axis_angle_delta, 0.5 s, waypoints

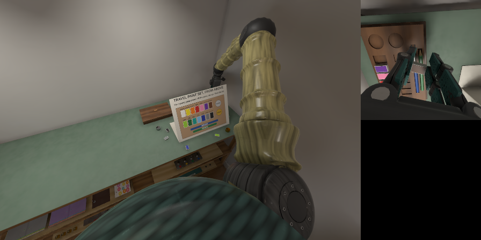R 720 -797 71, -2 1 -100, -87 49 2, 29. Base. Head -33 48. Camera 117 -45 726, 56 -37 -74, -55 -83 0

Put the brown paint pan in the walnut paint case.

position: 9.2 -2.5 -1.0; rotation: 0.00 -0.04 1.00 19.6; gripper: 2.1
base: 0.0 0.0 0.0
